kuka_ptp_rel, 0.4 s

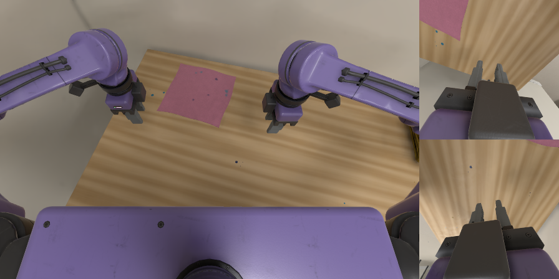R joints 74 58 108 133 -51 -122 26, 369 -169 182, 0 0 -100, 100 -1 0, 30. L joints 79 62 104 128 -52 -118 14, 398 200 180, 0 0 -100, -100 0 0, 30. Torso joints 744. Base. Head 0 66. Camera 109 0 656, 41 0 -91, 0 -100 0

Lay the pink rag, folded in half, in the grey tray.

R: PTP_REL {A1 2.75, A2 -17.21, A3 -3.07, A4 -18.67, A5 -2.77, A6 -1.20, A7 2.84}
L: PTP_REL {A1 0.38, A2 -13.12, A3 -0.46, A4 -16.30, A5 -2.22, A6 -1.48, A7 -6.64}
L: GRIP(33.0)
SET_base({forward 0.0, left 0.0, turn_left -0.05})
